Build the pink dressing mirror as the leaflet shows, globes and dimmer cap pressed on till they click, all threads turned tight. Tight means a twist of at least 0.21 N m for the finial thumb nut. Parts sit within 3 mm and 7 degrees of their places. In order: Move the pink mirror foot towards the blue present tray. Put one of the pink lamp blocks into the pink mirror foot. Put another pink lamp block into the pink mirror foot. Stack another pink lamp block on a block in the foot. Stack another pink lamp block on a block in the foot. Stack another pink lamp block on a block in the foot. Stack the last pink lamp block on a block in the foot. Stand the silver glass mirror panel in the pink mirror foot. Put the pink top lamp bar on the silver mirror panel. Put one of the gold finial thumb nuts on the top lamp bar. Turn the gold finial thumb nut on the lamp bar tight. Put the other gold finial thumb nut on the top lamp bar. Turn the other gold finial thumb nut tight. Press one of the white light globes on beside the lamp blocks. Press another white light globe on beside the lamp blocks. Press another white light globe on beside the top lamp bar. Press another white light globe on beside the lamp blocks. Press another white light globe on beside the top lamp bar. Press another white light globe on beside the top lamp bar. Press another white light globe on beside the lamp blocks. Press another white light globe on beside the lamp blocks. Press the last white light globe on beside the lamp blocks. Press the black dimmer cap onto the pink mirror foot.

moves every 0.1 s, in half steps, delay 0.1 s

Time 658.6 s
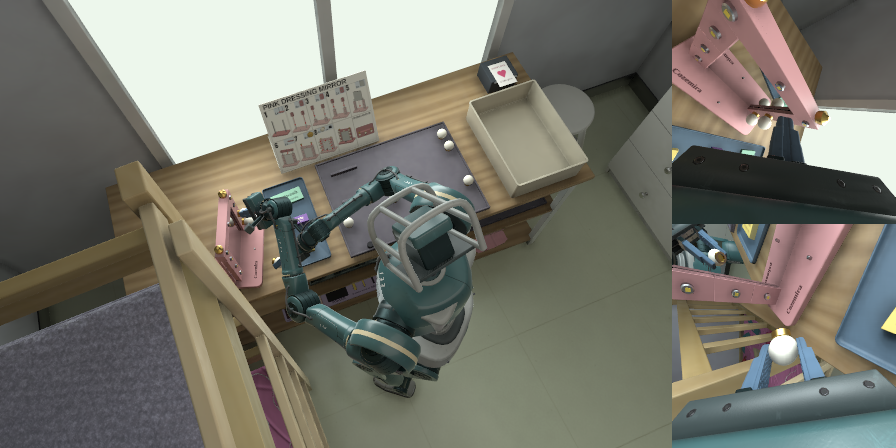C566 R422923401429565474538567564034e525890461 L399880431430568523467441574000e453876351

R398522507563454515500e408438465 L443458484415534530500
R411520513554458512500 L451468479425528525500
R428518518544466510500 L461480479440522519500
R459512512525480505500 L478492487465512511500
L493498497488504504500
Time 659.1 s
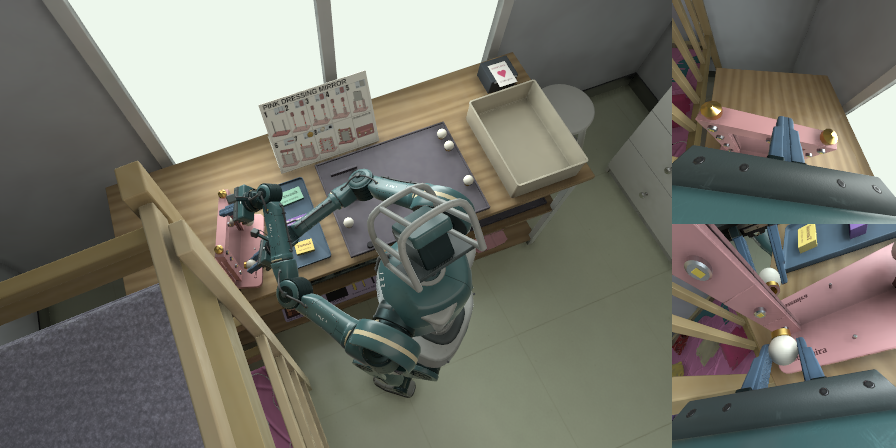C566 R398928403429568481500527596034e502876451 L386871426419558500499498600000e449858356

hold
hold
R500502502
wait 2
L500502500
hold
R500500500
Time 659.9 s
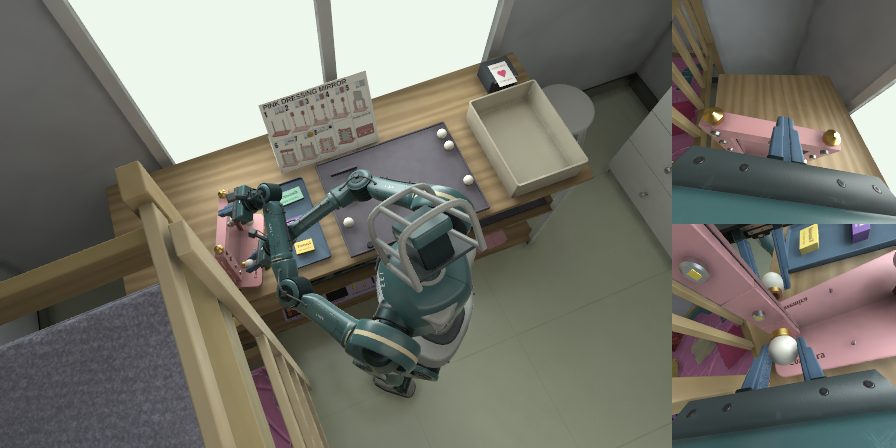C566 R398928404430569481500526596034e501875450 L386871426418558500500500600000e449858356

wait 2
L491524495
L482546490
L482552490
L489548495
L496548499
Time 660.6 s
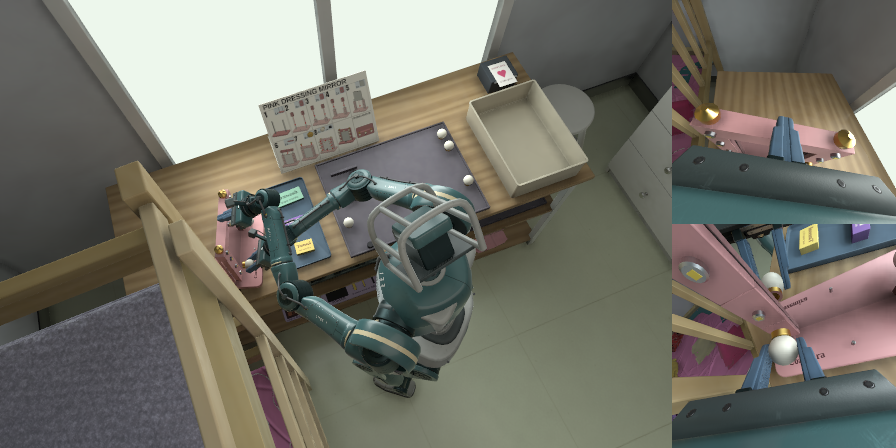C566 R398928404430569481500526596034e501875450 L383877425418558500500500600000e449862355

L500550500
L499554496
R496506503500500500500
hold
hold
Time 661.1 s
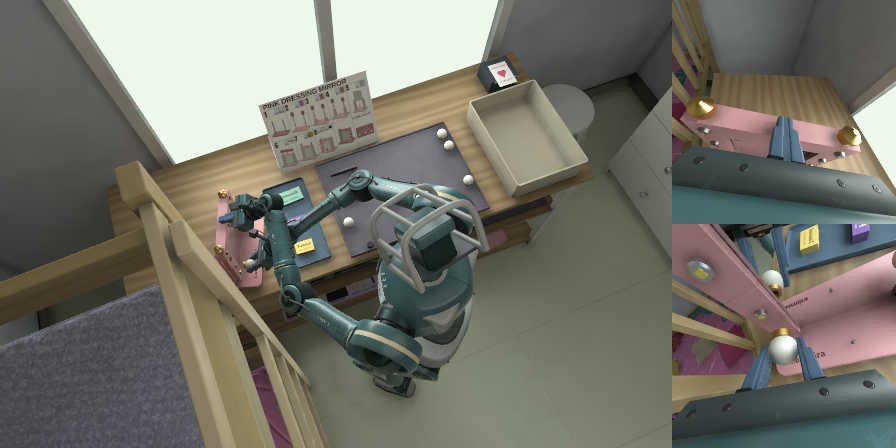C566 R398927403429568481499526597034e501875450 L383881425415553501500498600000e450864354

R491532495
R486558488502500498500
R482560486
R477542491502500498500
R475526495
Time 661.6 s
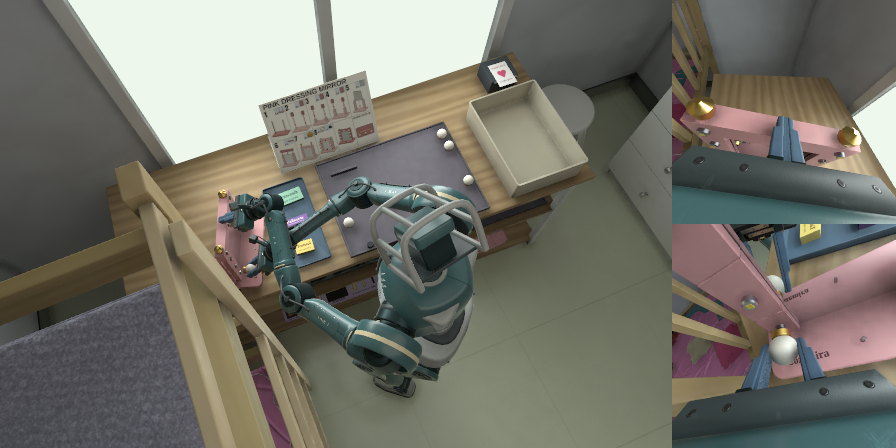C566 R396936401430569482499525597034e500879444 L383881425415553501500498600000e450864354

R476512499
R482504503
hold
hold
R486502502
